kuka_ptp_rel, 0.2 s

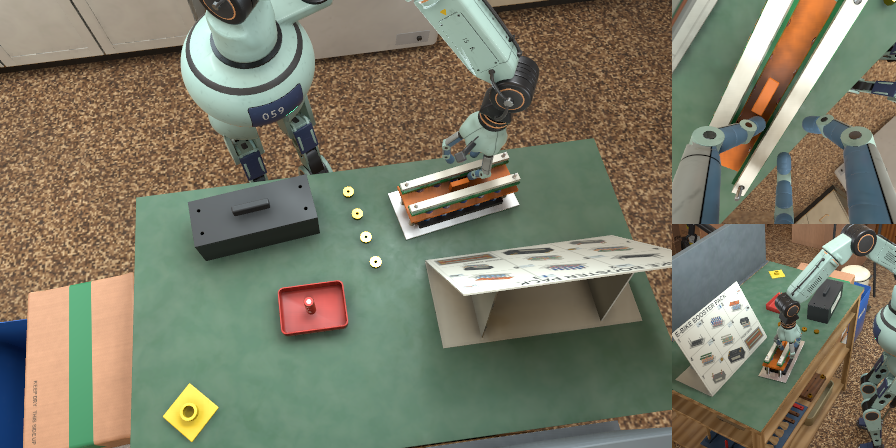R joints -31 45 83 -10 55 -130, 489 269 97, -3 -14 -99, -98 21 0, 49, tips 0 -33 147, 28 16 146, -28 16 147. Torso joints 320. Base. Camera 850 -241 1097, -35 18 -92, 51 86 -3

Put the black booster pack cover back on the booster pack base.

PTP_REL {A1 0.13, A2 -3.13, A3 0.01, A4 0.87, A5 2.69, A6 7.64}
GRIP(49.2)
